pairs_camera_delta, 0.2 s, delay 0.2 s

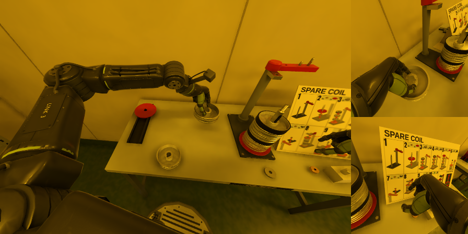R 538 103 431, -21 39 89, 71 -57 42, 29, tips 15 16 124, 15 77 126, 6 43 74, -10 41 66, -22 40 59. L 133 -33 503, 36 80 48, -53 60 -60, 17, tips 15 -24 124, 15 -69 125, 7 -45 63, -10 -42 56, -22 -42 51. Base. Head 17 45. Camera 514, 0 -70 -71

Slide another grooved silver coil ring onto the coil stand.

R: position x=+0 y=+0 z=+0 grip=-1 thumb thumb_x=+0 thumb_y=+0 thumb_z=+0 index index_x=+0 index_y=+0 index_z=+0 middle middle_x=+0 middle_y=+0 middle_z=-1 ring ring_x=+0 ring_y=+0 ring_z=+0 little little_x=+0 little_y=+0 little_z=+0 | L: position x=+83 y=-37 z=-42 rotation rx=-0.1 ry=+5.5 rz=+5.4 grip=-15 thumb thumb_x=+2 thumb_y=-21 thumb_z=-6 index index_x=+4 index_y=+21 index_z=-7 middle middle_x=+0 middle_y=+0 middle_z=+0 ring ring_x=+0 ring_y=+0 ring_z=+0 little little_x=+1 little_y=+1 little_z=+1 | base forward=+0 left=+0 turn_left=+0.0
